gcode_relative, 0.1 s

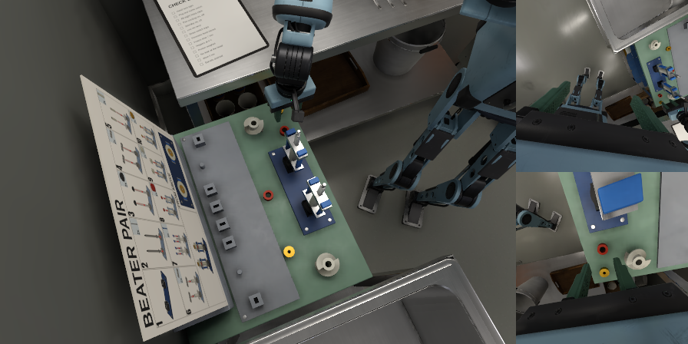R 193 -567 874, 0 0 -100, 66 -75 0, 41. L 360 -61 1255, 0 0 -100, 0 -100 0, 110. Base. Camera 622 -480 1629, -31 -13 -94, -34 94 -1

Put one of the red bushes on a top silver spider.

T1 G91 G1 X2.1 Y0.9 Z-14.6 A0.1 B0.2 C-0.3 S41.0
